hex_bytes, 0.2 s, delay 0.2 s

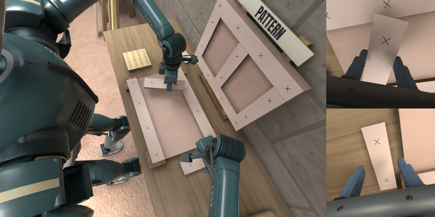R 169 573 73, 0 100 1, -34 0 94, 61. L 53 566 393, 0 100 -1, -5 -1 -100, 49. Base. Camera 646, 4 90 43, 100 -5 0

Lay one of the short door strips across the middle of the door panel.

80080080080080080070F81196D84B80A7A8662A6C800800800
